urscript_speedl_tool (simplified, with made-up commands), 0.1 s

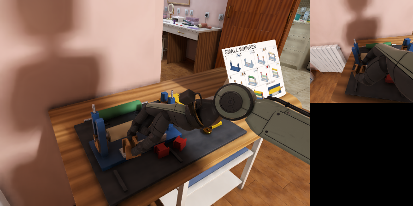R -45 337 365, -64 71 -29, -41 1 91, 13, tips 20 34 149, 21 77 150, 9 54 76, -13 51 67. Base. Camera 474, 1 51 86, 100 -2 0

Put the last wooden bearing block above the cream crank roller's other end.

speedl(in_tool([0.068, 0.024, -0.047, -0.50, 0.00, 0.49]), a=5)
rq_move(255)
set_thumb([0.000, 0.000, 0.000])
set_index([0.000, 0.000, 0.000])
set_middle([0.000, 0.000, 0.000])
set_ring([0.000, 0.000, 0.000])
set_base([0.000, 0.000, 0.00])
